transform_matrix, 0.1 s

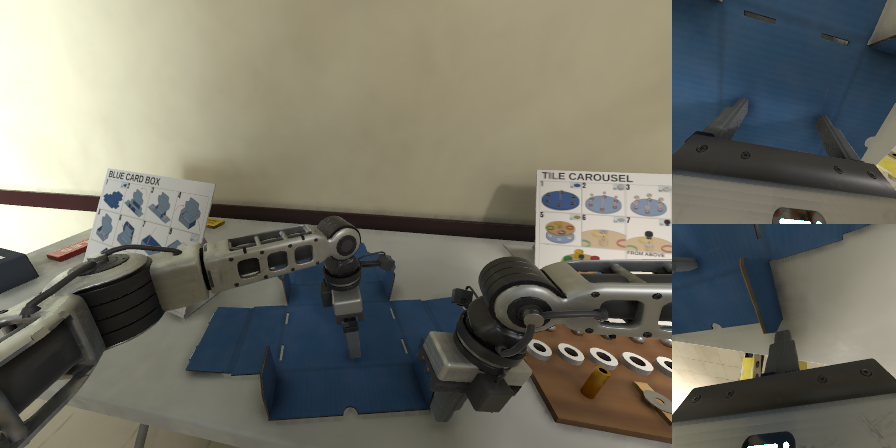R 329 -149 34, -1 21 -98, 6 -98 -21, 0. L 487 -33 16, 1 -14 -99, -100 -6 0, 96. Base. Camera 130 0 410, 91 -1 -42, -1 -100 0
right matrix: 0.998 0.063 -0.010 0.329 0.064 -0.976 0.206 -0.149 0.004 -0.206 -0.978 0.034; gripper: 0.000
left matrix: 0.055 -0.998 0.008 0.487 -0.989 -0.056 -0.136 -0.033 0.137 0.000 -0.991 0.016; gripper: 0.096
base: 0.000 0.000 0.000

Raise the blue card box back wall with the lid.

right matrix: 0.998 0.062 -0.012 0.341 0.063 -0.976 0.207 -0.149 0.001 -0.207 -0.978 0.036
left matrix: 0.057 -0.998 0.004 0.487 -0.989 -0.057 -0.135 -0.033 0.135 0.004 -0.991 0.002
